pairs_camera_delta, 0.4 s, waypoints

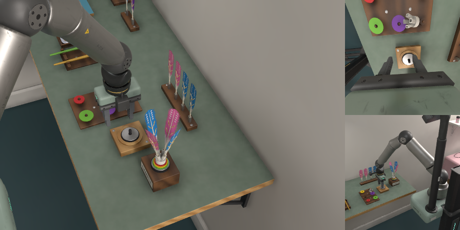R -146 7 1263, -5 64 76, 91 -29 31, 55. Camera 1873, 5 -65 -76

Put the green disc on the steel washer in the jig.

position x=-94 y=-33 z=+37 rotation rx=-0.2 ry=-0.1 rz=+0.0
